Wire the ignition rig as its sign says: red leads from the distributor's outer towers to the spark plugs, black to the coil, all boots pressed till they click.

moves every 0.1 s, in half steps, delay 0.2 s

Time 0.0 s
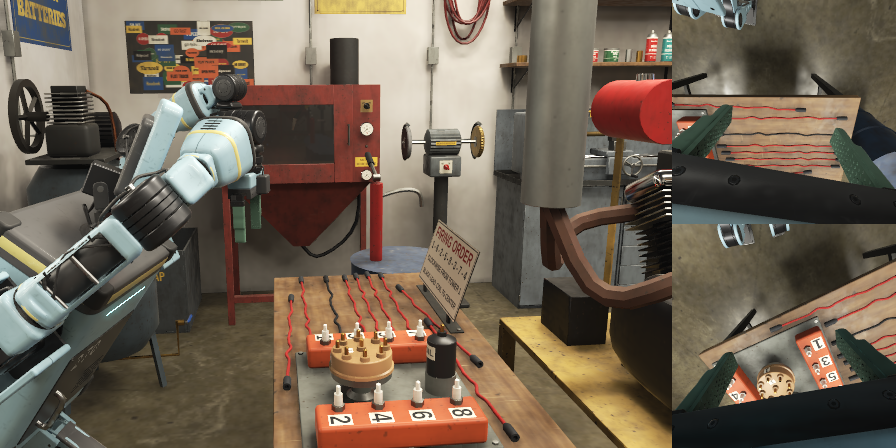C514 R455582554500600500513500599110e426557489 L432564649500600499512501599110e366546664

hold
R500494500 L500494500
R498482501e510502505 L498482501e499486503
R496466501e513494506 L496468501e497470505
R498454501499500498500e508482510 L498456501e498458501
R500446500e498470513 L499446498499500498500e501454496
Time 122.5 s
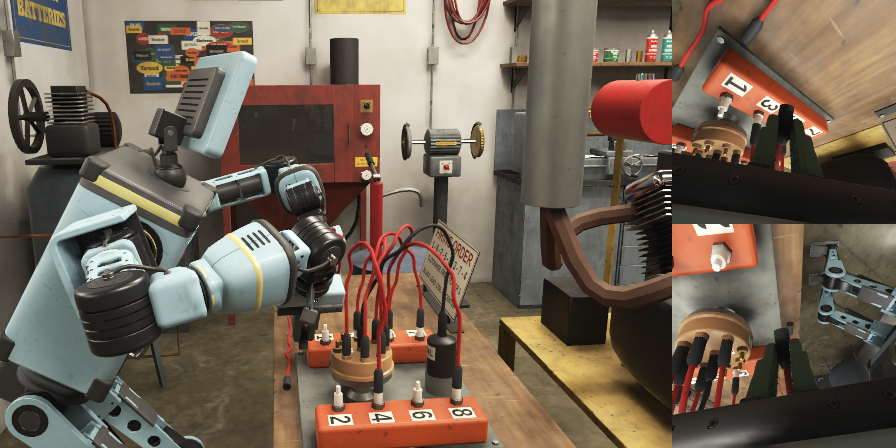C514 R487618502487587547403498476014e427581440 L500621582537587467577492564014e464569674

R527508468523498505500 L514488396480492490500
R532510470518498504500 L524490397482494491500
R538512475514498504500 L533492403485496492500e515514419
R538510481511500502500 L536496414487496494500e509508425
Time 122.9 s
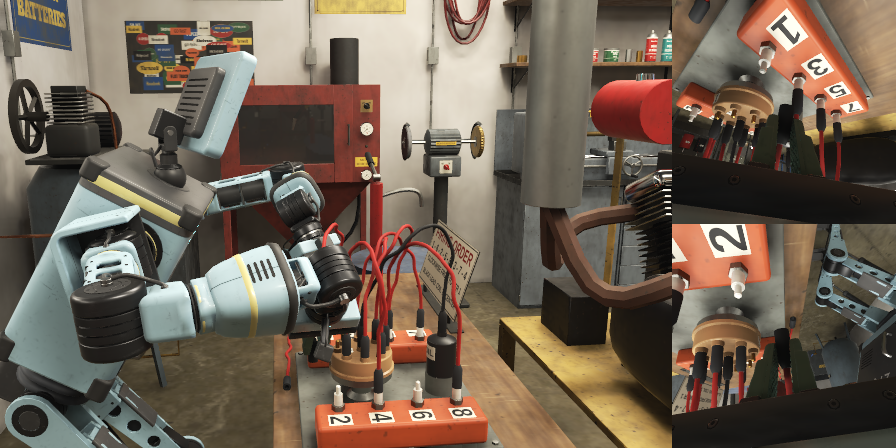C514 R492620494483577562403499474014e428583441 L502619559546577456572497569014e469573658

R532508487509500501500 L535496429492496494500
R525506492 L527498449494498496500
R515506495503500501500 L517502469
R508500497 L510498486
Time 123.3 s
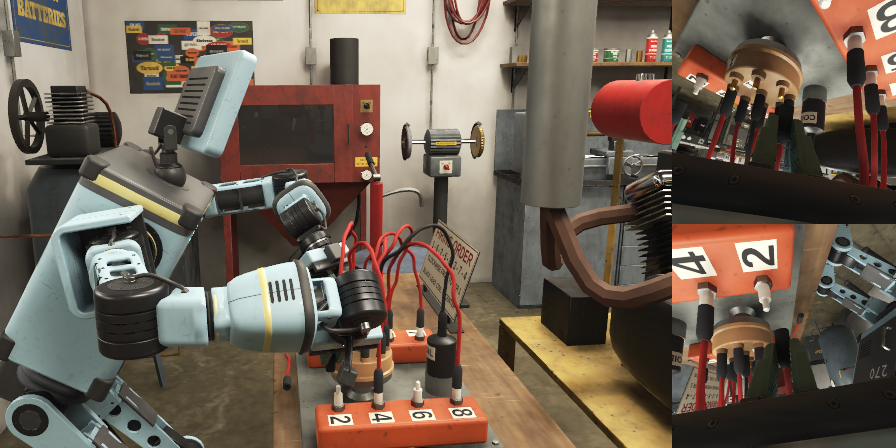C514 R500622490481571567404500473014e434583443 L509618541550572451570500571014e470575643

hold
hold
hold
hold
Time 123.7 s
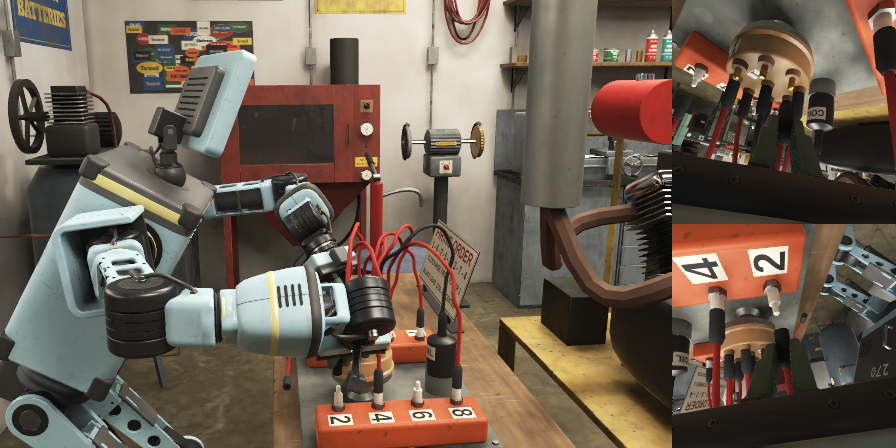C514 R501623489481571568404500473014e435583444 L511618538550571451570500571014e470576641

hold
R501510502 L501510502
R501520504 L499520503
R503524503 L501524502
R503522501 L500522500
R500520500 L500520500
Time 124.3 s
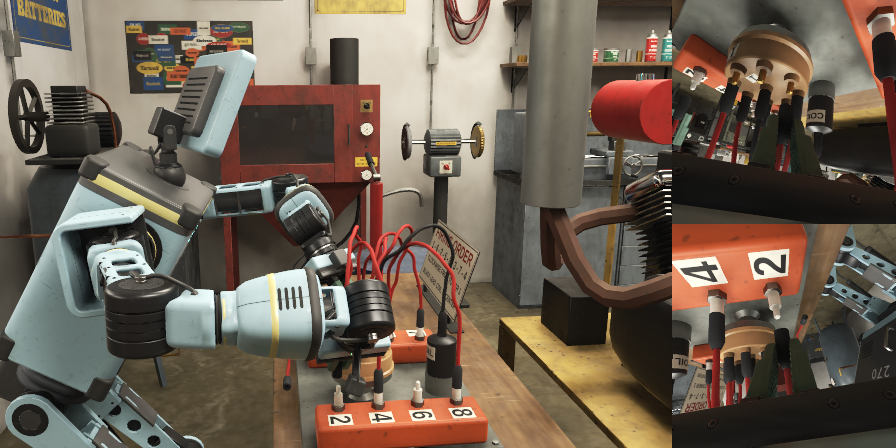C514 R501625490481571568404500473014e435584444 L511620538550571451570500571014e470577642

R498518501 L500518500
R500518500 L500520500
R500518500 L500522500
R500516500 L500518500
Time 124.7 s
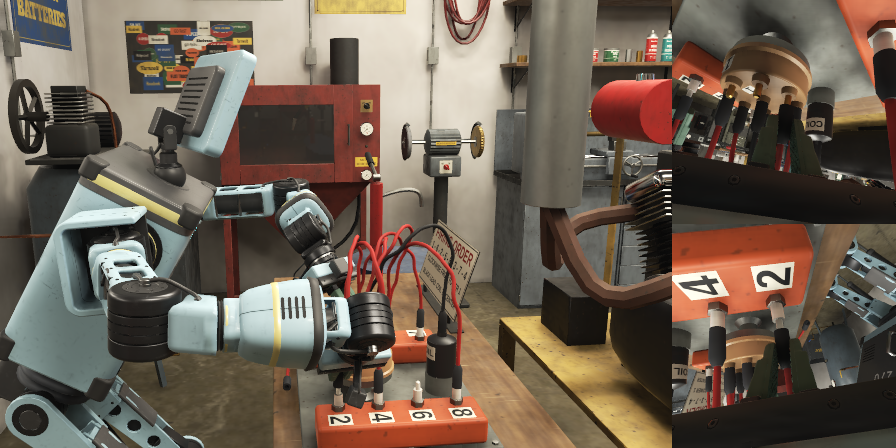C514 R502630490481571568404500473014e436585444 L511625538550571450570500571014e471580642

hold
hold
hold
R501524502 L500526500
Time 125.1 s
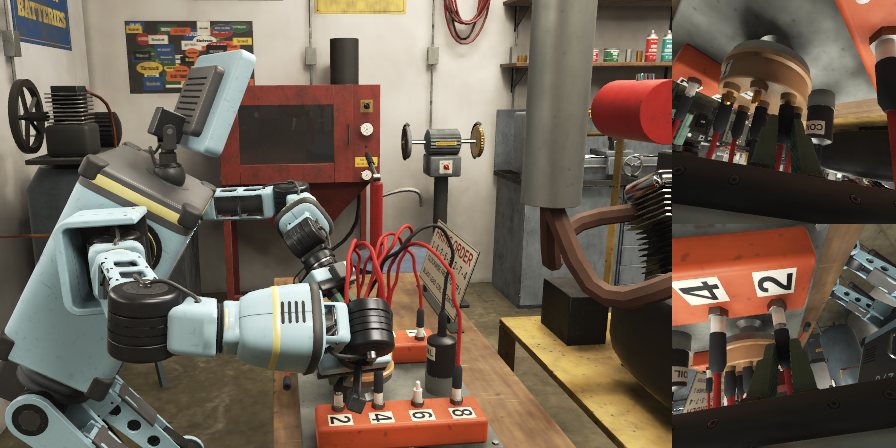C514 R502631490481570568404500473014e436585444 L511626538551570450570499571014e471581642

R501536502 L500540500e501514496
R501544502 L500548500e501516496
R501552502 L500550500
L500550500
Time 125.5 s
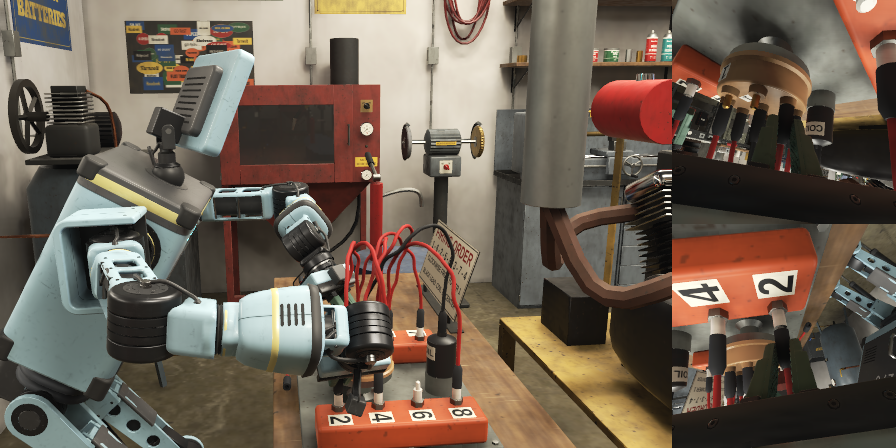C514 R502632490482570570404501473014e436586444 L510627538553568449570499571014e471582642

R501542502 L502548499
R501524502 L502528499
R501508502e499490498 L500510500
R501504502e500490500 L500504500
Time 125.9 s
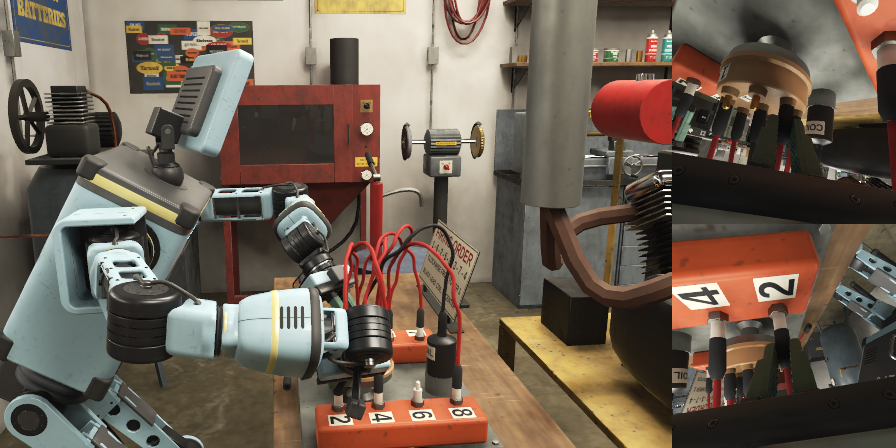C514 R502632490482570569404501473014e436586444 L511627538553568449570499571014e471582642

hold
hold
hold
R500500500500500500500
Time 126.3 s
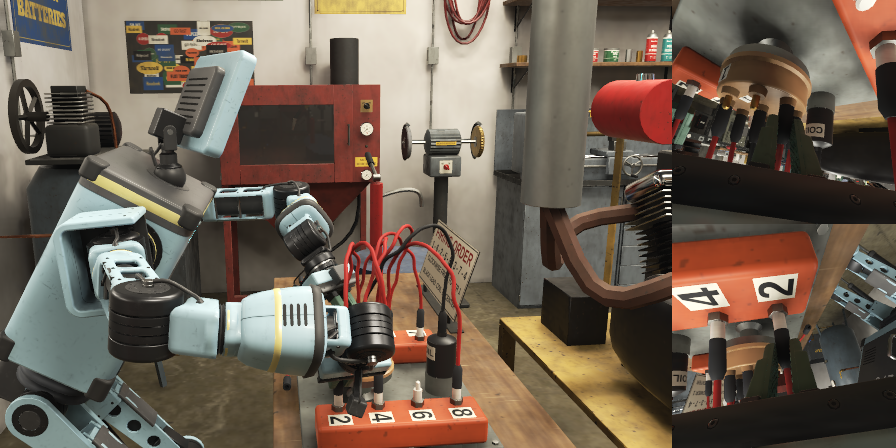C514 R502632490481571568404500473014e436585444 L511627538551570450570499571014e471581642

hold
hold
hold
R500500500500500500511 L501504502501500502510
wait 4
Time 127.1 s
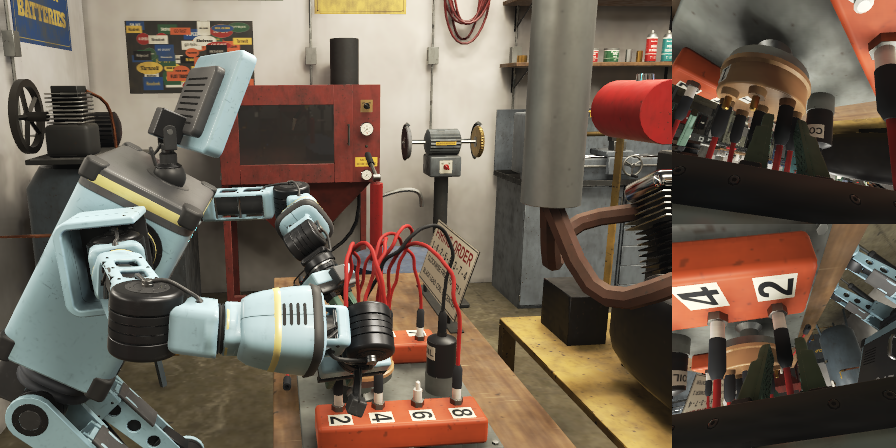C514 R502632490481571568404500473025e436585444 L511628538550571450570500571024e471582642

R501498497 L497496503
R504494492 L492490507
R505484484 L486480515
R504474475 L480474522
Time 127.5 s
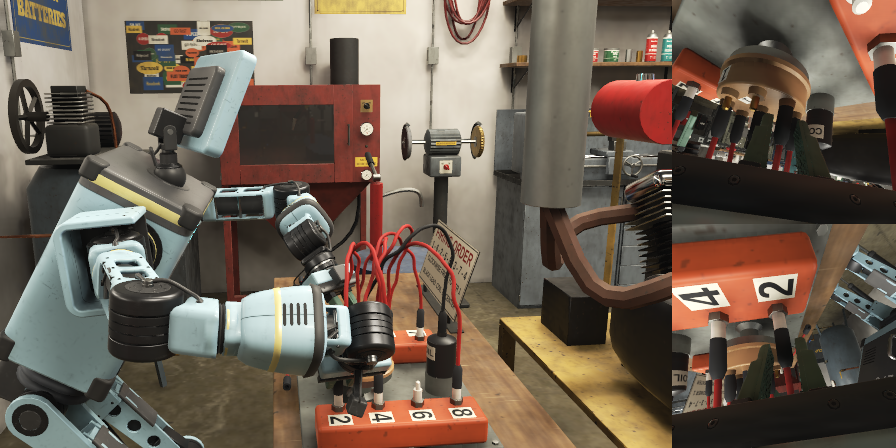C514 R502632489481571568404500473025e436585444 L510627539550571450570500571024e471581642

R499468473495500497500 L474474534504502501500
R491468473488498496500 L467482547512504504500
R476474479481498494500 L463492561518508509500e493466542
R465480484476498491500 L465506571523510511500e492470545
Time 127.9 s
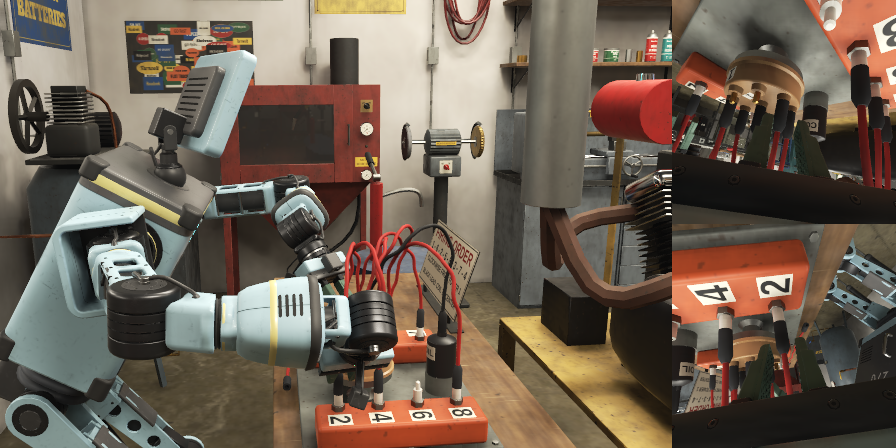C514 R502625483482574565404501473025e435583443 L504622546549573453571498570024e470576649

R456484489471498489500 L465514579527510512500e492476545
R453484493469498489500e471496489 L463520584532512514500e489476542
R451486493469498489500e455502486 L463522584532514514500e488478540
R449490494468498487500 L464524586533512516500e488484540
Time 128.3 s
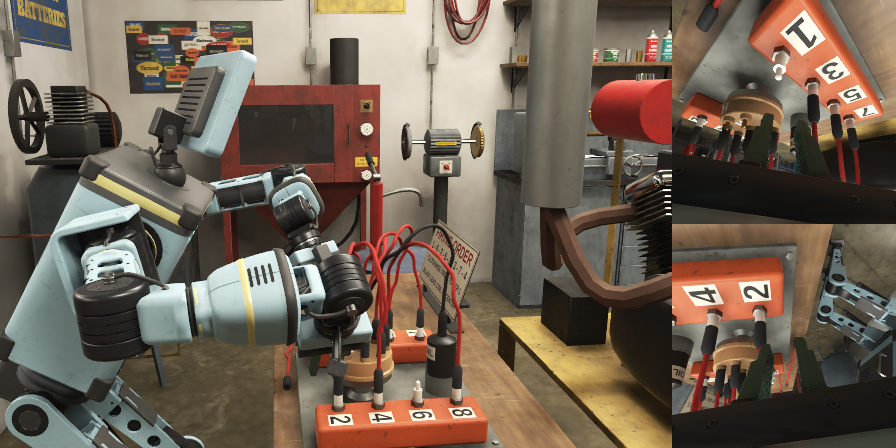C514 R493621481487587548404502471025e425582440 L497624563539585465577491563024e468570659

R454492503469498489500 L465522585533512516500e488484534
R462496513469498489500 L465524585533512516500e488488534
R472504529469498489500 L467524585530512515500e489492529
R479512545469496489500 L467522585532512514500e489490529
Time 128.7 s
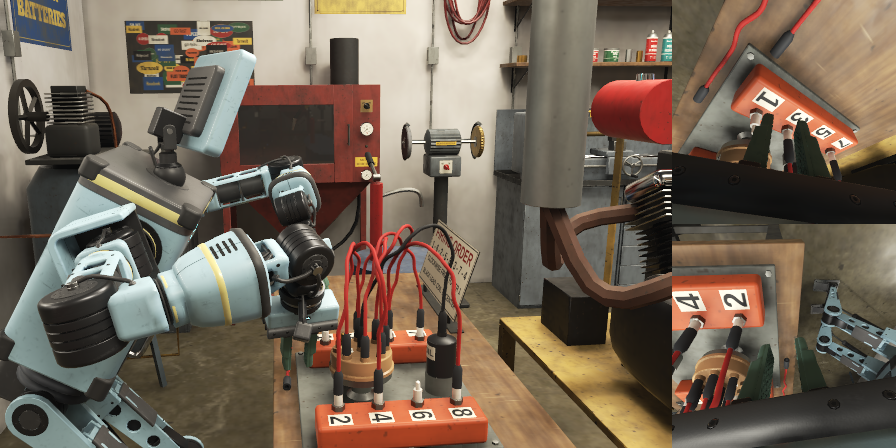C514 R483619482495596526405503470025e417584438 L489629582526595483584486553024e466567667

R488518559469496489500 L467522585532512514500e489492525
R493524566469498489500 L469522584532512514500e489494525
R494524570469498489500 L469522584532512514500e489490523
R494524570469498489500 L469520584530512515500
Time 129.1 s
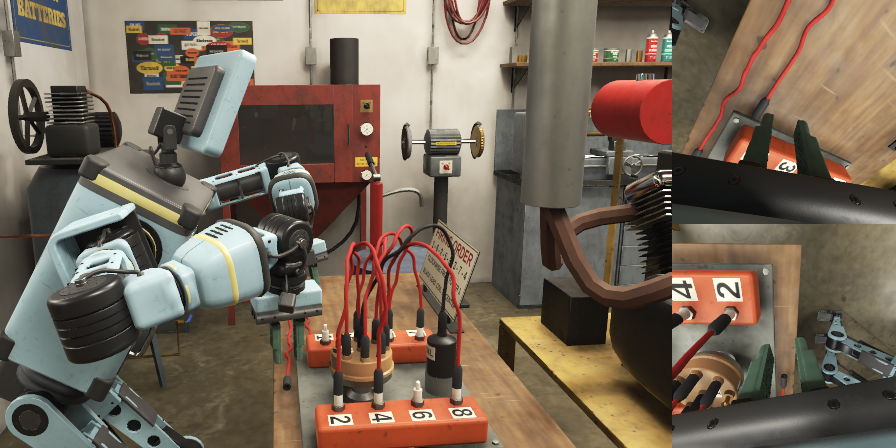C514 R480623494502600502406503467025e424581440 L482633601515599505590484541024e463566674

R493526572469498489500e597472550 L469522584531512517500
R491528575469498489500e606470564 L472524585533512516500
R490530577468498487500 L474522585532512514500
R489534580468498487500 L474522585532512513500
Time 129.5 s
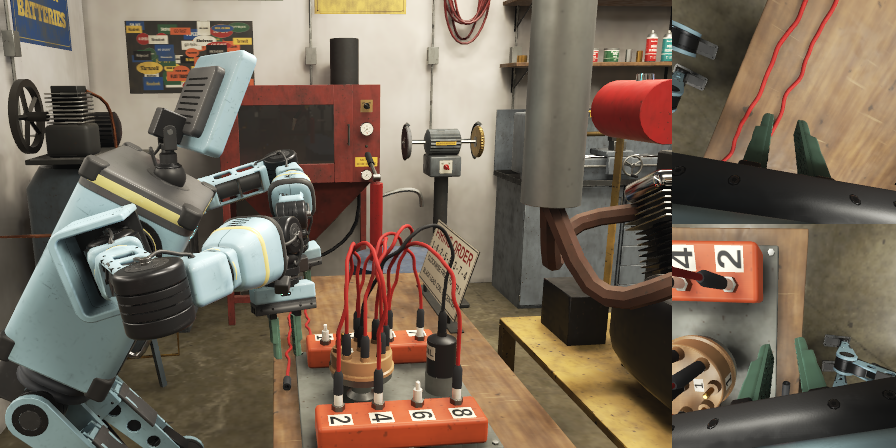C514 R479629510511597478406502465025e445576450 L476638619506596527595486529024e461565678

R484540585469498489500 L476524586532512514500
R483544586469498489500e611502648 L479526587532512514500e493502517
R483542586471498489500 L480524585530512513500
R481542587471498489500e572514670 L479522583530512513500
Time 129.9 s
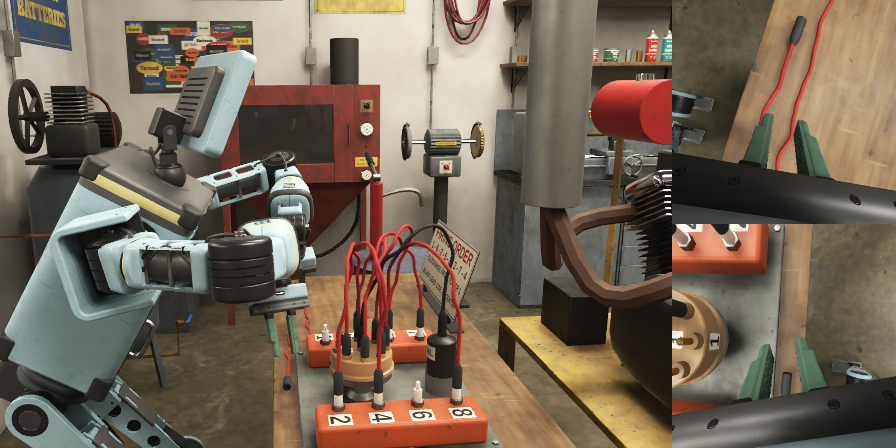C514 R476637528519588456407501463025e471574477 L471643638499587549598491517024e459566682

R483540582473498490500e547500670 L479522575528510514500
R486534570476498491500e523484657 L482518567525508511500
R488526553483498493500e506478625 L487514551520508508500
R491518535488498496500e498478587 L490510533513506506500
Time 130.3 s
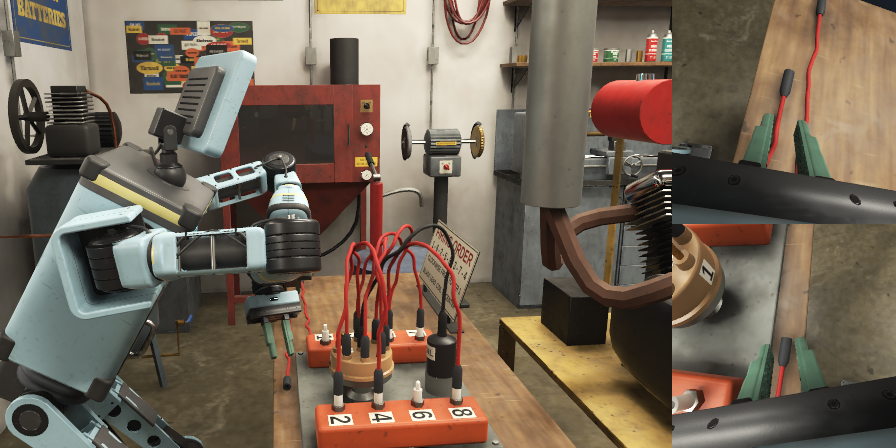C514 R472646546525575439407501462025e482574512 L467648655496575566600498508024e458568686

R498506518e494482546 L497502516507502502500
R498504507498500501500 L499502504503500501500
L500502500
R500500500
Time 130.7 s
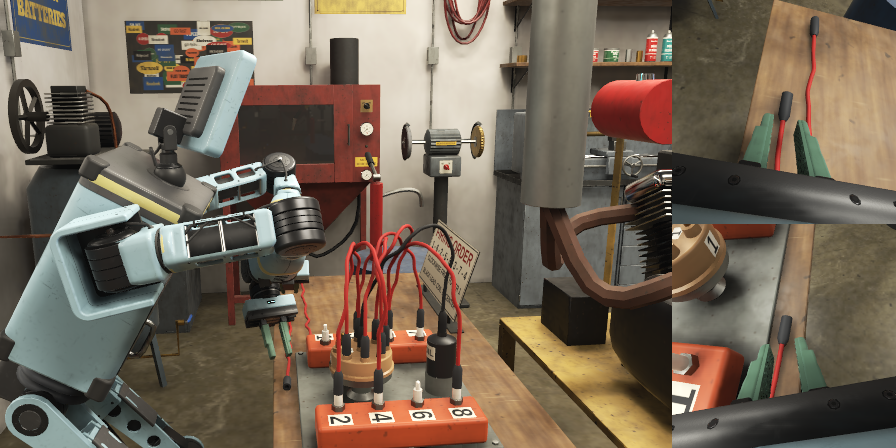C514 R471648551527571435408500461025e482571525 L466649660496571570600500505024e458569686

R500500500500500500506
R505506490e499488496 L499508511
R509512476e498478488 L499518523
R514518466e498482482 L499526534
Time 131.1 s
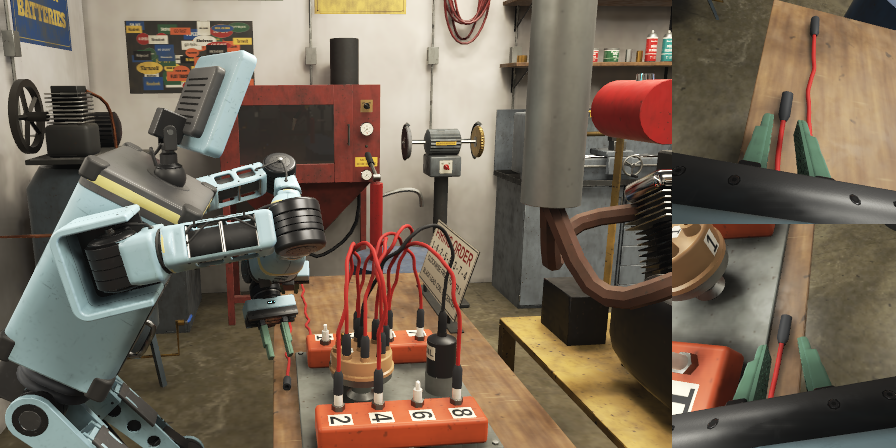C514 R471649550527571435408500462031e482571525 L466650661496571570600500506024e458569687

R517524463502498499500 L499532540
R513522470 L500526532
R505516484 L499516517
R500508494 L500508506
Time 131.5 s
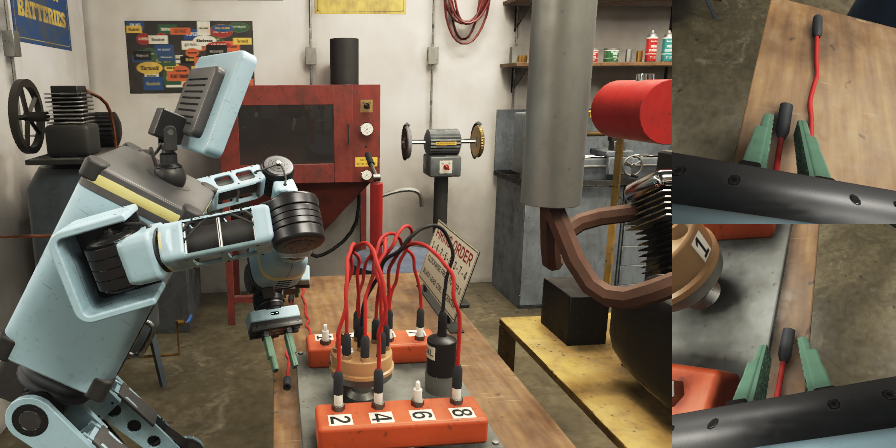C514 R474653542528571435408500461031e482569520 L465656668496571570600500506024e455573692

R495504497 L499506503
R493502498
R493502498 L500502500
R496512499 L500506500
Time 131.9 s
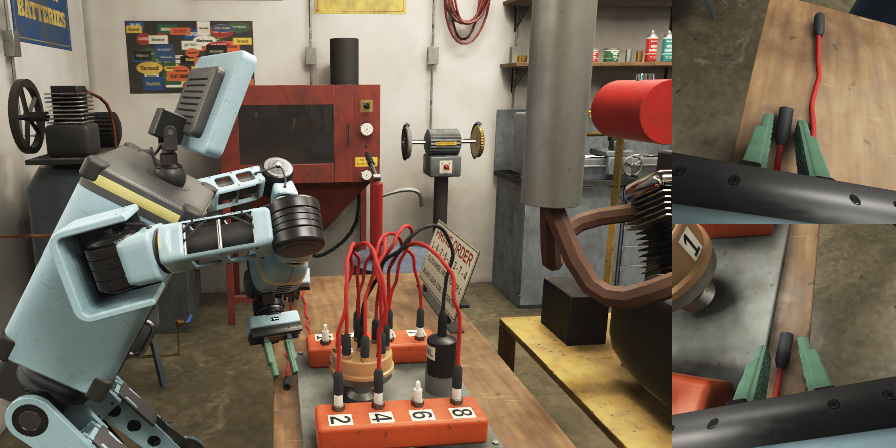C514 R474655542528571435408501461031e482570520 L465657669496571570600500506024e455573692

R498526501 L500514500
R498526501 L500514500
R493522498
hold
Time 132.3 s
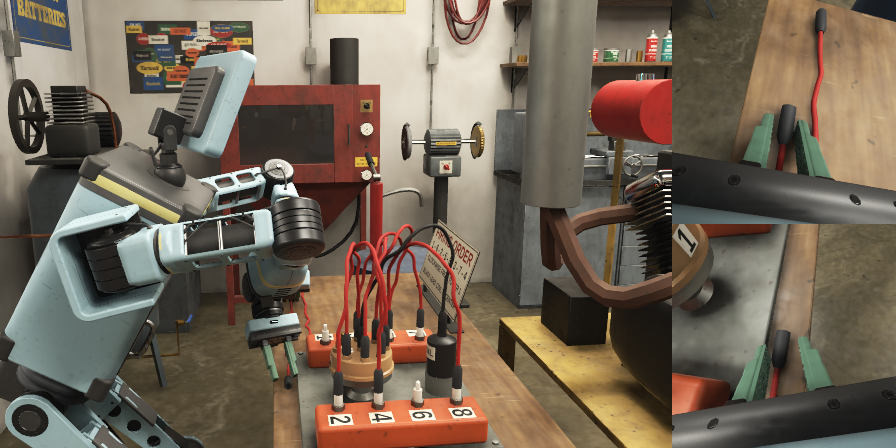C514 R473658541528571435408501461031e483573521 L465658669496571571600500505024e455575692

hold
hold
R500504500501500502469 L500504500500498500476
hold
R500504500
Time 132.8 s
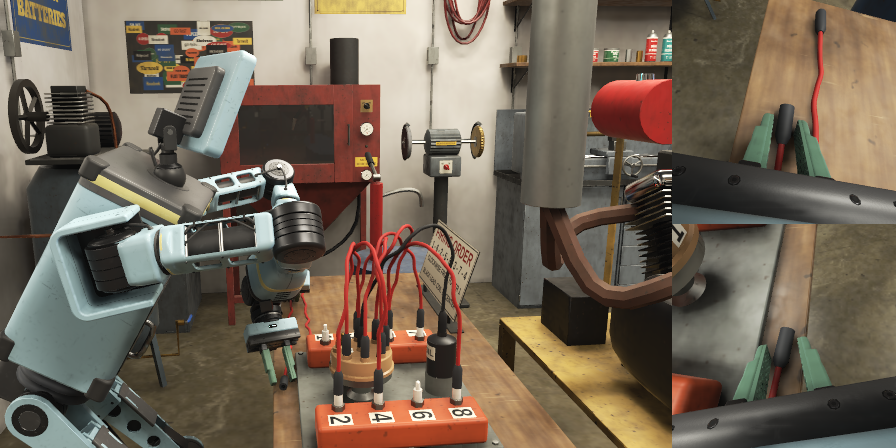C514 R473658541528571435408501461031e483573521 L465658669496570571600500506024e456575692

hold
R499502498 L503502501
R497494499 L502496499
R497484499 L501484496497500499500
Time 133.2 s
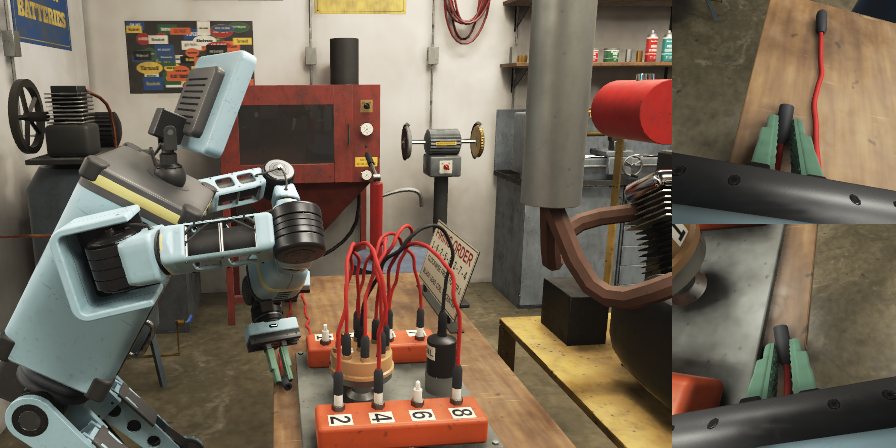C514 R473658542528571435408501461014e483573521 L465658669495570571600501506014e456575692

R502466493504500501500 L500468487495500497500
R504452482508502499500 L500456475493500498500e494466500
R506440466515504501500 L501444458486498496500e492460496
R510432454520506504500 L500438443482496496500
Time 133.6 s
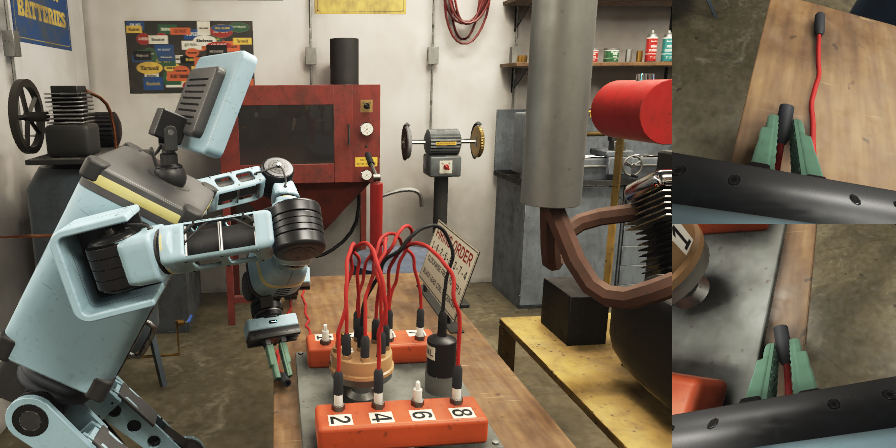C514 R473653541528573437408501461014e481568515 L465654667496573569600500506014e455570692

R514426442525506504500 L500436432475494494500
R516426435527506506500 L501438428472494492500
R516424434529508505500e410464345 L500436426472494492500
R516424435529508505500e400490354 L500438424472494492500
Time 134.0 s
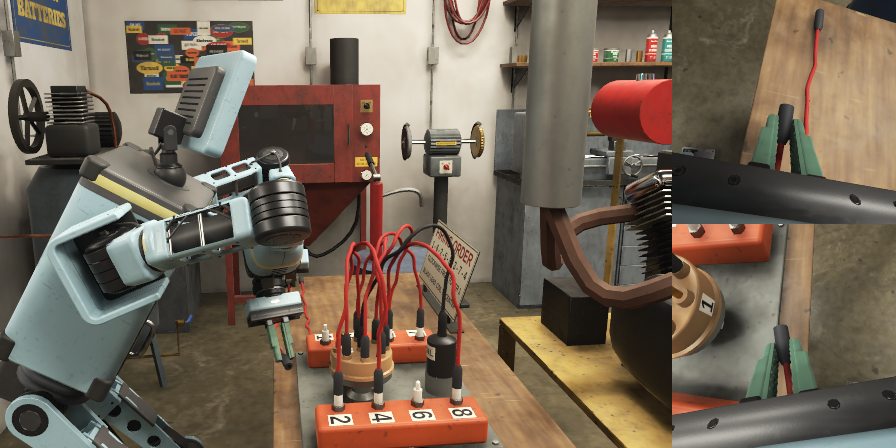C514 R476638530524583449406505465014e470556486 L466640654497583556599497510014e452562692

R518424435529506505500e399530363 L502436423470494493500
R518426433527506506500e402546383 L502436425470494493500
R518426433528508508500e407550407 L502438425470494493500
R518424435528508508500e421554429 L502438423470494493500
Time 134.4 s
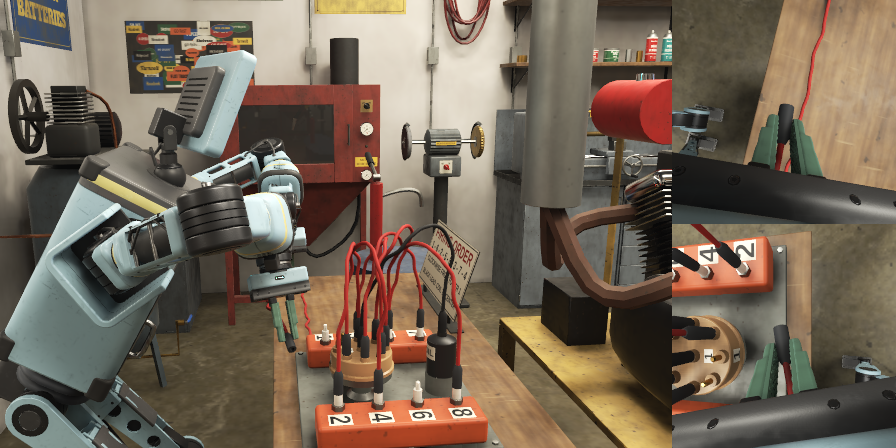C514 R479621515519593468405509471014e448560456 L466626638500593537599494515014e451556690

R519424432529508505500e430546448 L502438423470494493500
R519426432529508505500e446540463 L502438425472494492500
R520428434529508505500 L504442425470494493500
R524440439527506506500 L508448423470494491500e501482483
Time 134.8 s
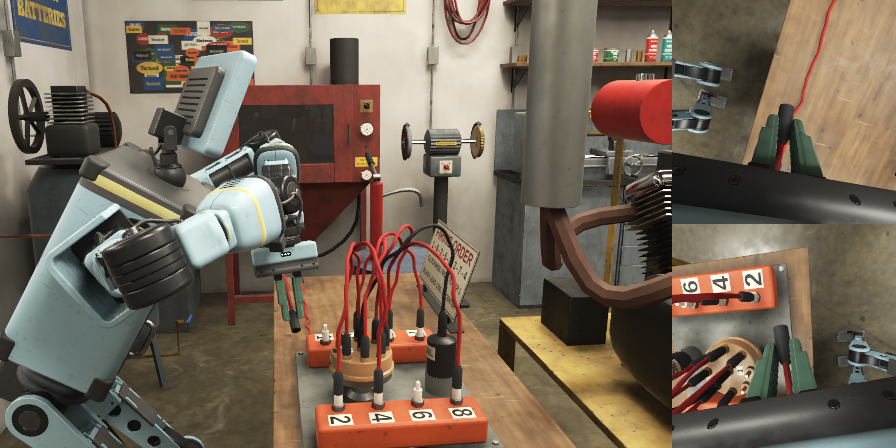C514 R483604500513599489403511479014e432570444 L466613621504599516597492521014e450550687

R533458447529506505500 L514462422470494491500e505488484
R541476452532508506500 L521476417468494492500e513498477
R551500457534510506500 L531494411466494493500e521512476
R557516464534510506500 L540506411465494491500e525520475
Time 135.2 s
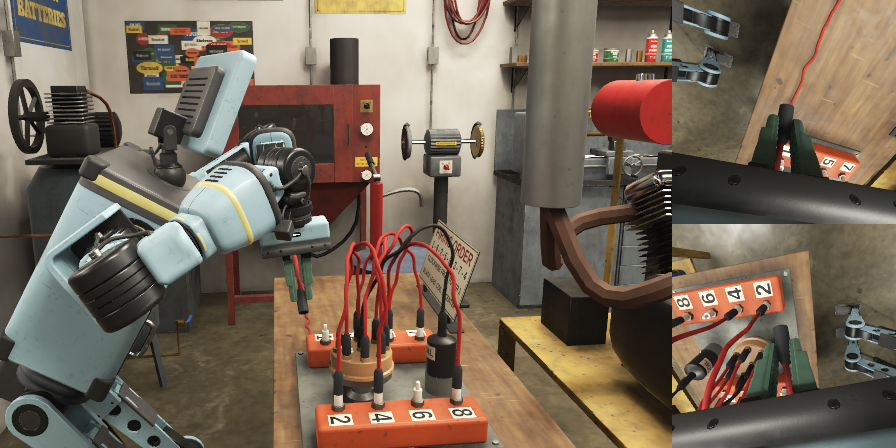C514 R489593487509599511401510486014e427573442 L468603604510599494596492527014e451547683

R561524467534508506500 L541510410465494491500e526524472
R561524469534508506500 L541512408465492491500
R561526469534508506500 L541514408465492491500
R561528473534508506500 L543516409467494490500
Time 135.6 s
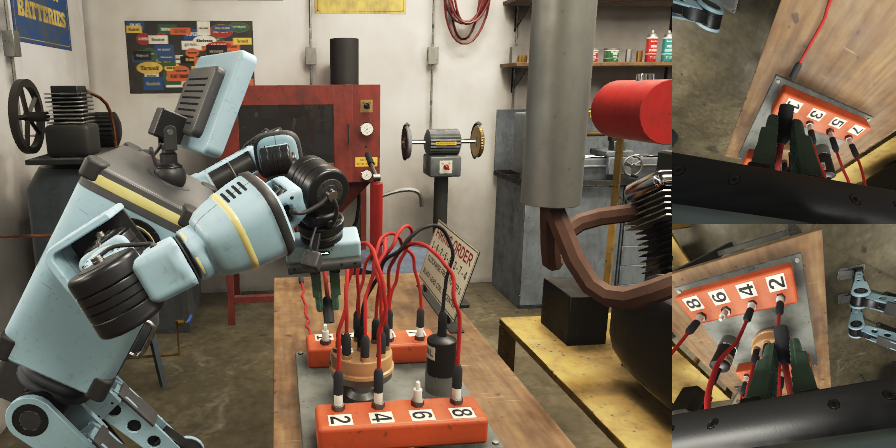C514 R501596479506593535400508495014e430575442 L476604584517594470594494534014e457552676

R561534488531508504500 L546518411469494489500e527528461
R561540505525508504500 L547522414472494492500
R560546526520506504500 L548526416477496493500
R561552545518506502500 L550530418481496494500
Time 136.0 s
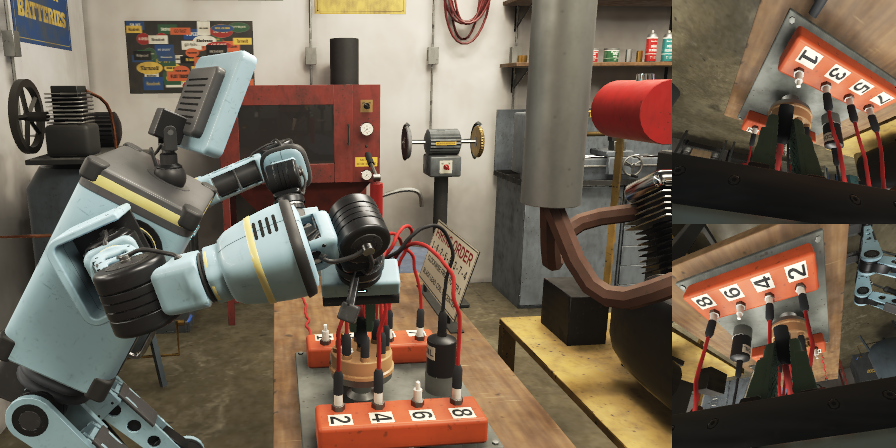C514 R514603474505582556400505502014e438576446 L485607564524583450592497539014e463559667

R563554555516504503500 L553530419485496494500e523534435
R560554558513504502500 L552532421488496496500e519536432
R551548552511504501500 L547530432491498497500e514532441
R542540543509502501500 L538526445491498497500
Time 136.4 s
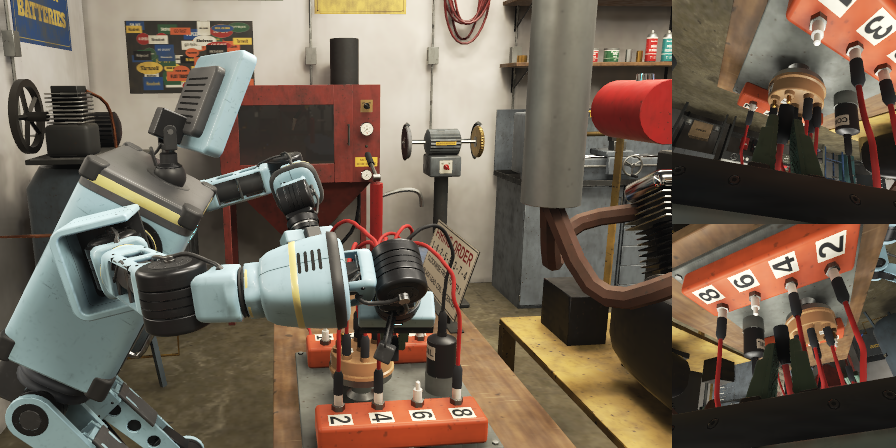C514 R528614484505575566400501506014e450580453 L495613545528575441591499542014e468567653

R530526532506502500500 L527516461492498496500
R517516520503502501500 L516512478
R507506508
L501502497
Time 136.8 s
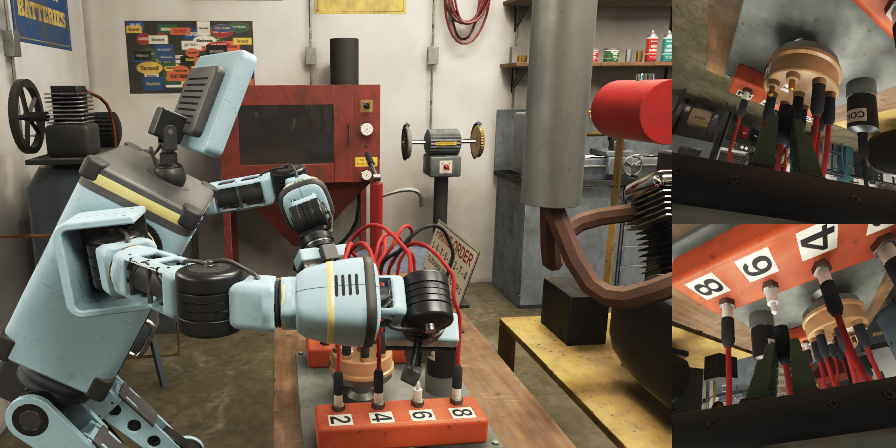C514 R536622492505571570400500508014e456583458 L502617535530571436590500543014e470572645

hold
hold
hold
R498508501 L501512502
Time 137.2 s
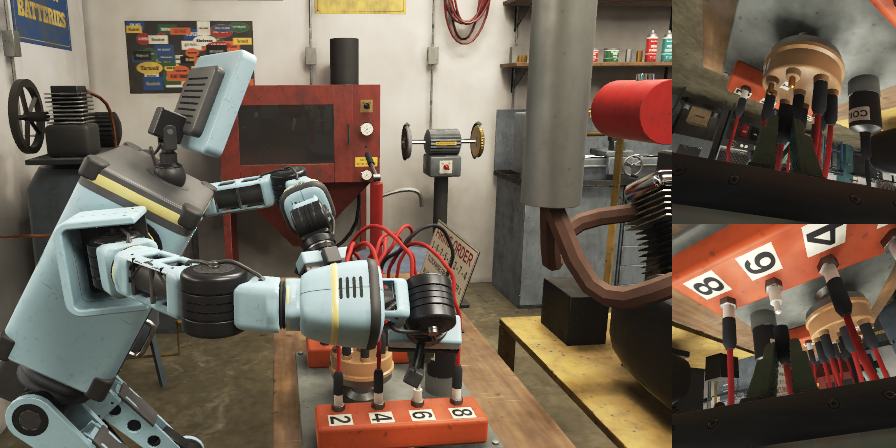C514 R536622493505571570400500508014e457583458 L503617534531571436590500543014e470572644

R498516501 L501522502
R500520500 L500526500
R500518500 L500524500
R500518500 L500520500
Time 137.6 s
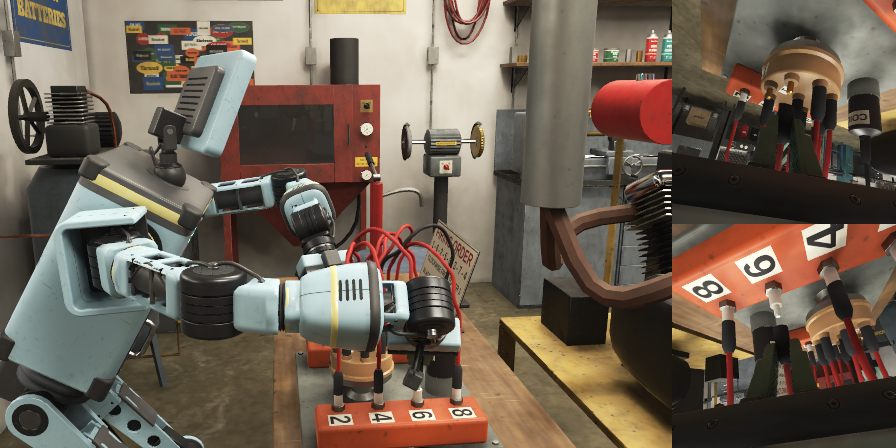C514 R536625493505571570400500508014e456584458 L503621534531571437590500543014e470574644

R500518500e503500501 L500518500
R500520500 L500520500
R500520500 L500522500
R500518500500500500500 L500520500
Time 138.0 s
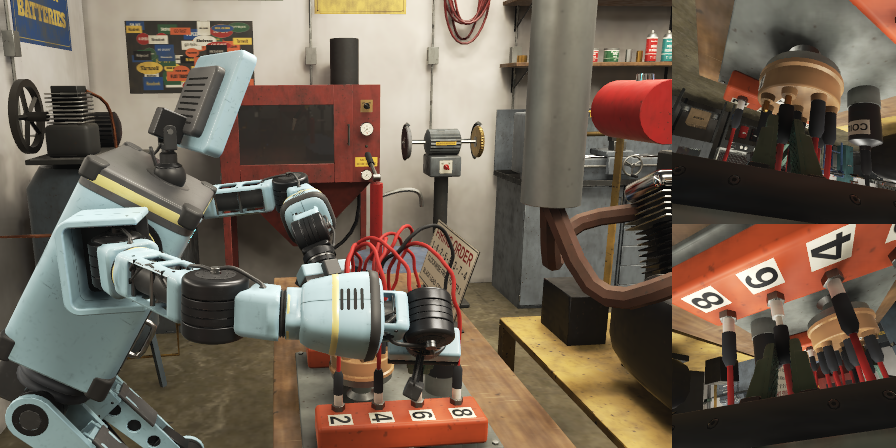C514 R536629493505571571400500508014e457585458 L503625534531571436590500543014e470577644

R500512500
hold
hold
R500526500 L500528500e501506496
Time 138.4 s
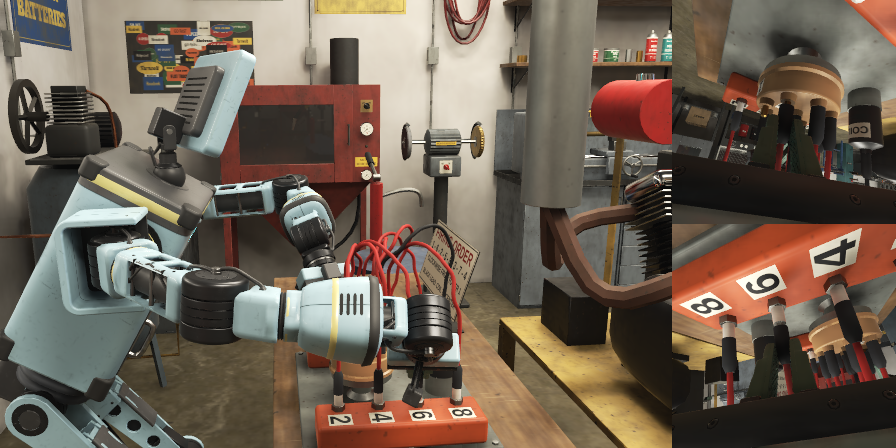C514 R536630493506570571400501508014e457585458 L503626534531570436590500543014e471578644

R500540500 L500542500e501516497
R500548500 L502550499503500503500e502520493
R500550500 L502554499
R500552500 L502552499
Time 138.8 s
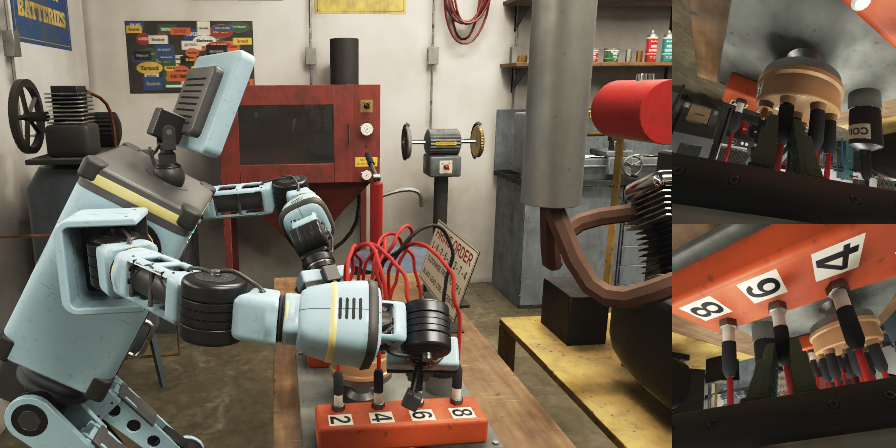C514 R536631493507569572400502508014e457587458 L503627534532568434590499543014e471579645

R500548500 L502548499
R500528500 L502530499
R500508500 L502512499
R500504500 L500506500
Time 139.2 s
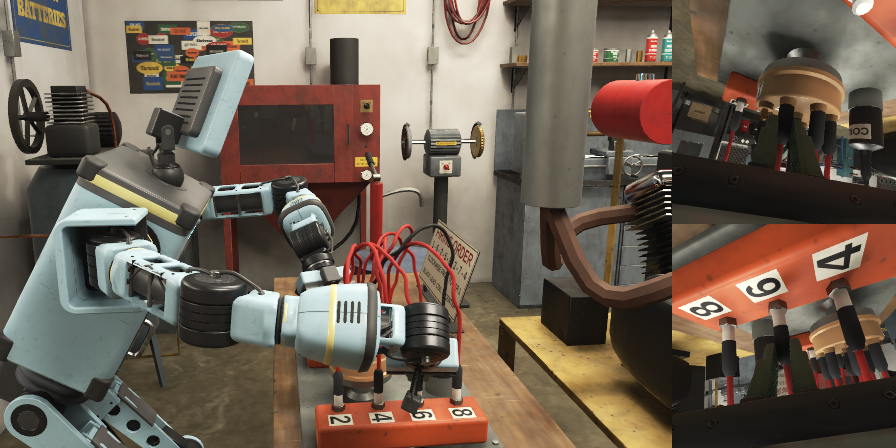C514 R536631493507568573400502508014e457587458 L503627534532568434590500543014e471579645

hold
hold
hold
L500500500500500500500
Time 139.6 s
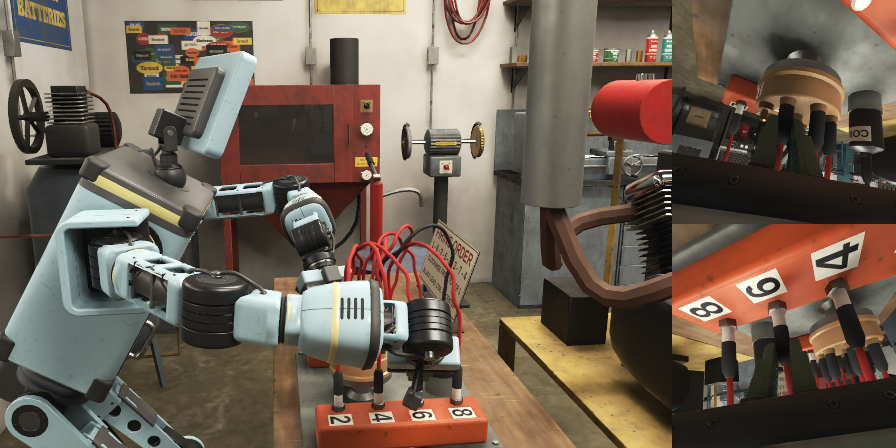C514 R536631493506570571400501508014e457587458 L503627534531570436590500543014e471578644

hold
hold
hold
R499504498498500501511 L500500500500500500511
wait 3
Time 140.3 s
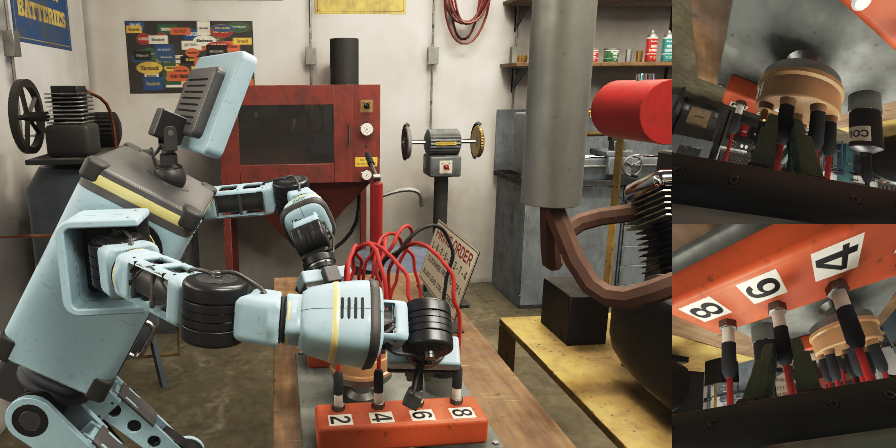C514 R536632493506570571400500508025e456586458 L503627534531570436590500543025e471578644

R499498498 L501500502
R500492494 L496496508
R499484484 L493488517501500502500
R494474475 L488478527503500501500
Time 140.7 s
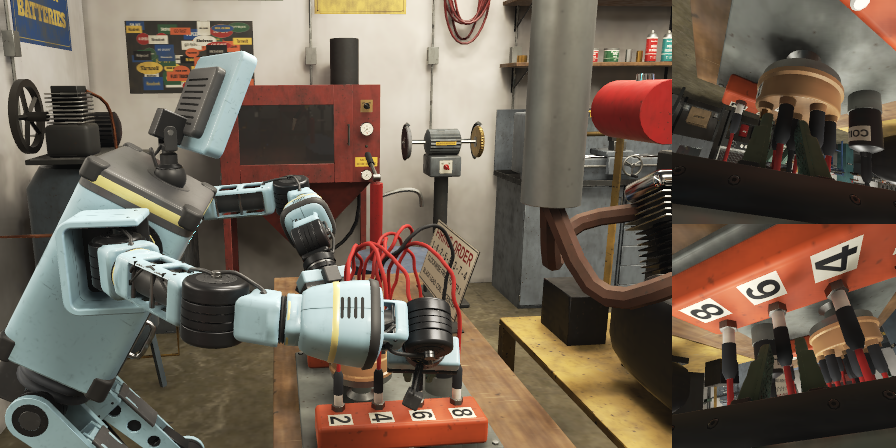C514 R536631492506571571400500508025e456586458 L502627535531570436590500543025e471578645

R483466468497500499500 L482474542504502501500
R465466465491498499500 L479480558509502503500
R442470467483498499500 L479490575516504505500
R418474471473498501500 L477504590525506506500
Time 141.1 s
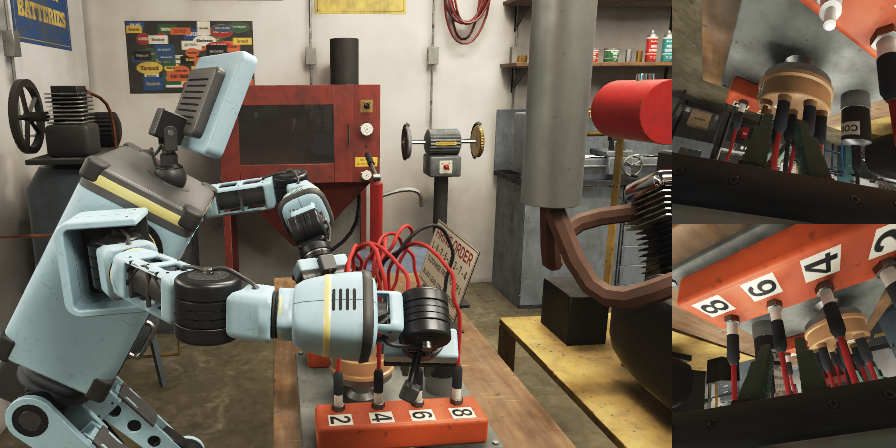C514 R532624486506573568400501507025e452584454 L499622543530573438590500543025e470574653

R401480474466496499500 L476516599532506508500
R395482476466496499500 L478522604535506511500e482466546
R393484477464496499500 L479526606535506511500e481466542
R392484475462496500500 L477526607537506511500e482476540
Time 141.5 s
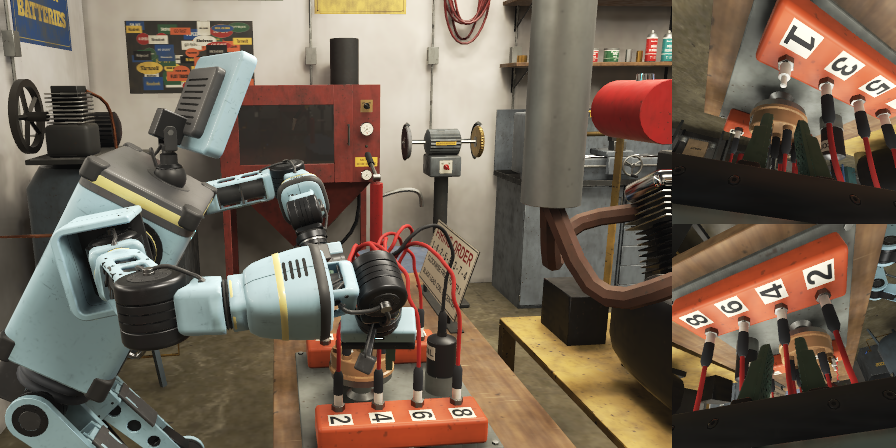C514 R512619480505586550400503505025e433581443 L495624564523586454592496538025e466568665

R395484476465496501500 L478526604537508511500e484486535
R406484479469498502500 L481522595533506510500e485486530
R420486483473498501500 L484518579526504508500e487488523
R443492488479498501500 L488514557519504506500e491492516
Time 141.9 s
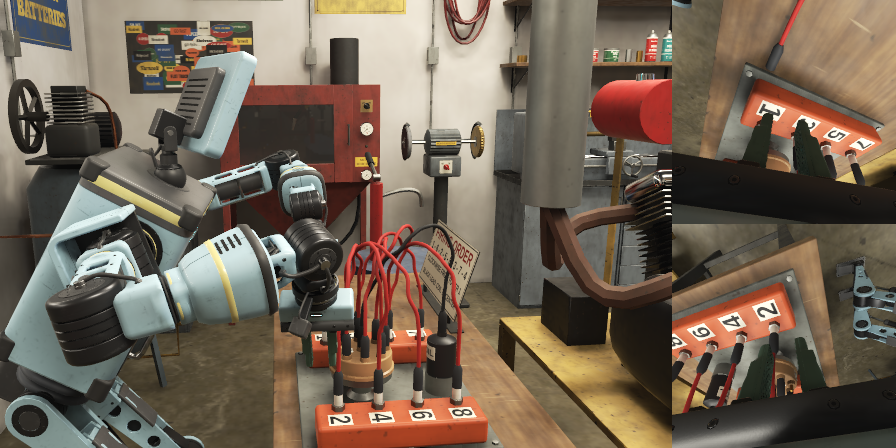C514 R490616476505596526400504503025e417584438 L490629587515596477594493533025e463564673

R466494493488498502500 L493508534514502504500
R486498496 L499504515
hold
hold
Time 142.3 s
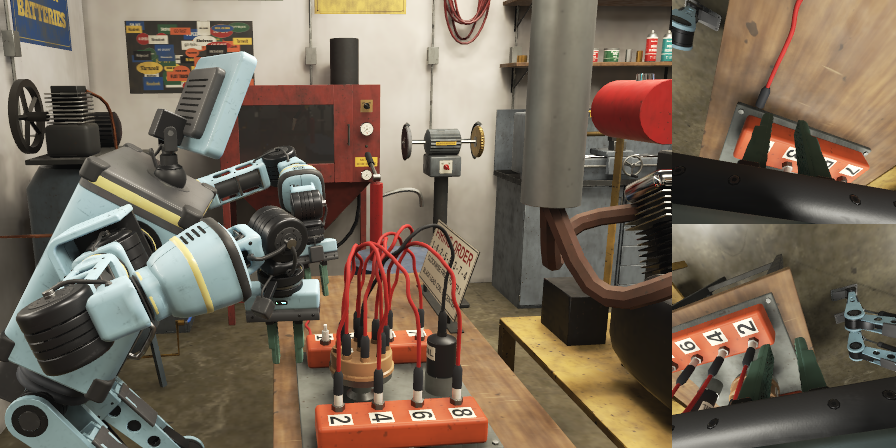C514 R481614474504599516400504501025e412585437 L489631595512598486595493530025e461562676

hold
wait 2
L501500497
hold
hold
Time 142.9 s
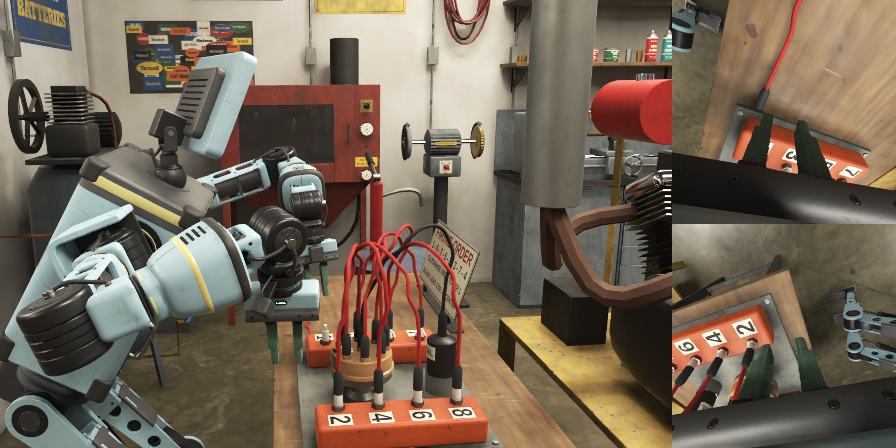C514 R481614474504599517400504501025e412585437 L489631595512598486595493531025e461562675

hold
B500501500
B500506500
B500513500
B501520499
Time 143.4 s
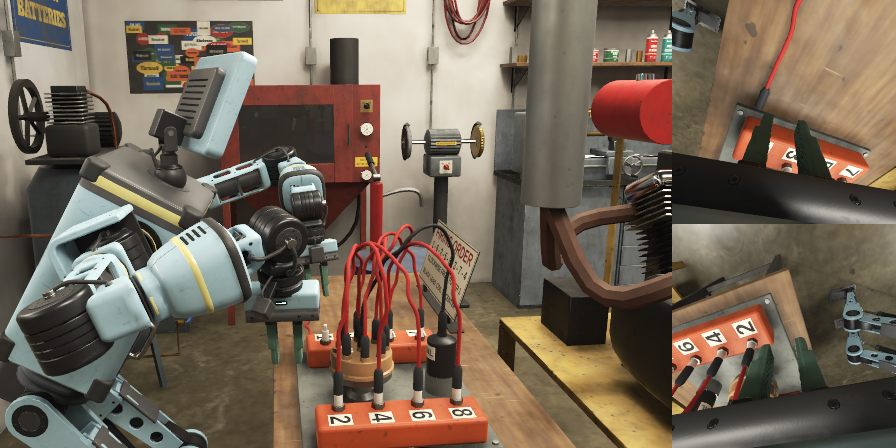C514 R481615475504598517400504501025e412585438 L489631595512598487595493531025e461562676

B501525499
B501530499
B500532500
B500533499
